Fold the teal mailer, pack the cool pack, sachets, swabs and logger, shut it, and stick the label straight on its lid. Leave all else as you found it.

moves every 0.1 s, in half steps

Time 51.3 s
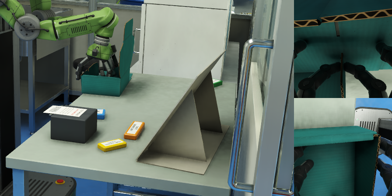C517 R451625717479598494403480514100t522442647i518558647m482558647r482442647e390573707 L468634766532594492523500597103t518557646i518438644m482492642r482508643e382581809

R516468497504502536500
R522480494504498524500t498500500e560438504 Le490504505
R529496490503494508500t499500500e538470501
R533502486502492500500t499500499e526486498
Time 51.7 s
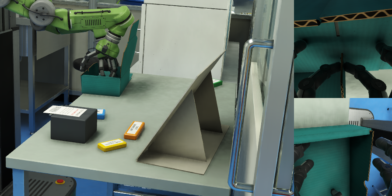C517 R455620716462593497408463511099t520443647i518558647m482558647r482442647e403560708 L468634766532594492523500597103t518557646i518437645m482493642r482508643e382581809

R527506486502492498500t499499499e520490499 Le492502505
R517514489502494498500e510500497
R510524493e502510498
R504528498t500497500e500510500
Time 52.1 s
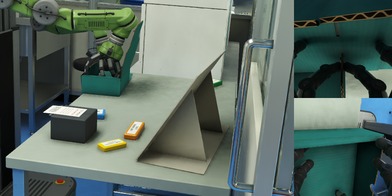C517 R459622714464593497407464506099t518444646i518559646m482558647r482442647e406559708 L468634766533594492523500597103t518556646i518437645m482493642r482508643e382582809

R502530498t500497500e498508500
R498536498t500497500
R494540498i500493503
R492536497i500488504
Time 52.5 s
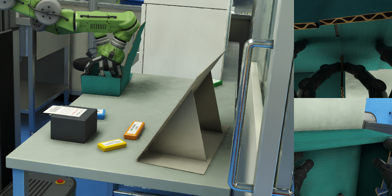C517 R460625714462592496408462507111t518442647i518569643m482558647r482442647e409559708 L468634766533594492523500597103t518556646i518437645m482493642r482507643e382582809

Rt501498500i500484505
Rt500501500i500485505m500499500r500501500
Rt500509501i500478505m500489501r500511501
R499512490t500517501i500470504m500477501r500523501
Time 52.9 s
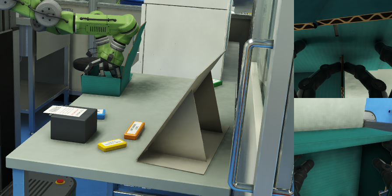C517 R459627715462592497408462509107t518443647i518566645m482555647r482444647e408561708 L468634766533594493523500597103t518555646i518436645m482493642r482507643e382582809

R501510492502496496500t500524500i500458501m500467498r500534498
R504504498500502496500t500514500i500467501m500480499r500521499
R508494505496510496500t500501500i500480500m500499500r500501500
R507472508t500491500i500503500m500514501r500486501
